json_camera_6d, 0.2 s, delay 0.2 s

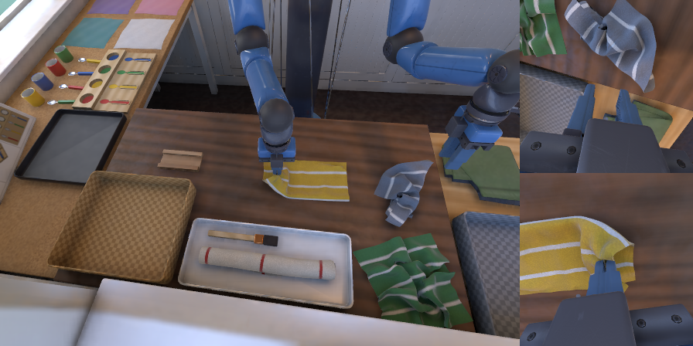R 51 -12 751, 7 51 86, -100 1 7, 2. L 467 -36 624, 4 66 75, 12 -75 65, 31. Base. Camera 1540, -6 -49 -87
{"right": {"position": [0.051, -0.012, 0.751], "rotation": [-0.031, 0.860, -0.510, -0.997, 0.007, 0.073], "gripper": 0.002}, "left": {"position": [0.467, -0.036, 0.624], "rotation": [-0.991, -0.067, 0.112, 0.124, -0.752, 0.648], "gripper": 0.031}, "base": [0.000, 0.000, 0.000]}

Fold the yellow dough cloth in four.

{"right": {"position": [0.059, -0.022, 0.729], "rotation": [0.016, 0.846, -0.533, -0.998, 0.044, 0.040], "gripper": 0.000}, "left": {"position": [0.467, -0.036, 0.624], "rotation": [-0.991, -0.067, 0.112, 0.124, -0.752, 0.648], "gripper": 0.031}, "base": [0.000, 0.000, 0.000]}
